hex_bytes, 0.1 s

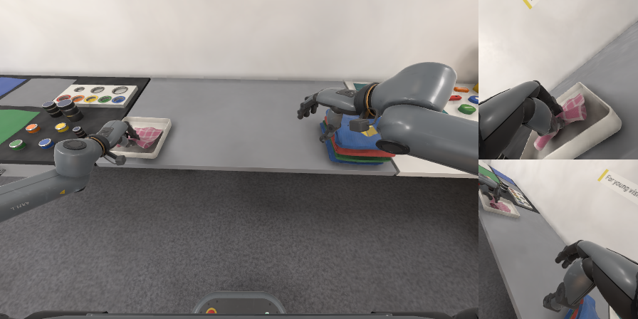R 196 328 393, -10 97 20, -45 -23 86, 67, tips 16 5 124, 27 89 125, 6 89 125, -16 89 121. L -371 474 490, 3 87 48, -7 48 -87, 0, tips 14 -38 124, 24 -52 125, 6 -53 126, -13 -48 121. Base. Head 0 50. Camera 1293, 0 77 64, 100 0 0

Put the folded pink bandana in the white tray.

8008008008008008004D18008008008008008008008008008008008008007F5806800800800FFF7E68F287380D73F84080077F8267F379A80D800800800800800
